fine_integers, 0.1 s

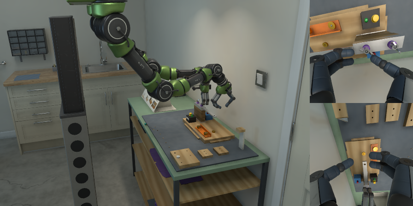R 700 -63 224, 0 0 -100, -100 0 0, 32, tips 0 -25 129, 12 24 130, -12 24 130. L 703 183 163, 0 0 -100, 26 97 0, 34, tips 0 28 131, 12 -23 130, -12 -23 130. Base. Camera -46 -1343 778, 24 91 -34, 96 -27 -3
70023,-6310,22429,22222,-22184,-15,3209,0,-2517,12940,1152,2406,13042,-1151,2398,13026,70297,18346,16277,4094,31143,-22,3433,0,2825,13088,1151,-2319,13041,-1152,-2317,13028,0,0,0

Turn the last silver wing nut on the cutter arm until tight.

69946,-6383,22457,22222,-22183,-8,3228,0,-2523,12934,1151,2432,13052,-1152,2425,13038,69608,19378,17364,4102,31138,14,2898,0,2225,12788,1151,-2330,13032,-1151,-2401,13022,-15,-14,0
